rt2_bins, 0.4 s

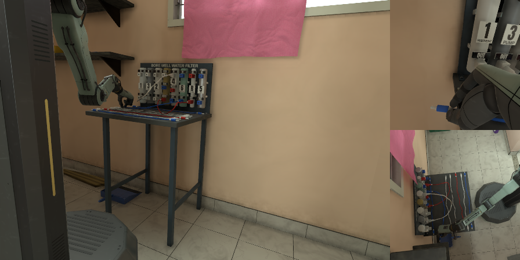R 805 231 733, 37 38 -85, 84 -54 12, 0, tips 19 44 149, 21 69 150, 8 52 90, -13 48 80. Base. Camera -565 -647 887, 95 23 -20, 24 -97 5

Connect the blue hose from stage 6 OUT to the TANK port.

0 130 131 128 124 130 134 242 128 122 128 128 133 128 128 128 128 128 128 128 128 128 128
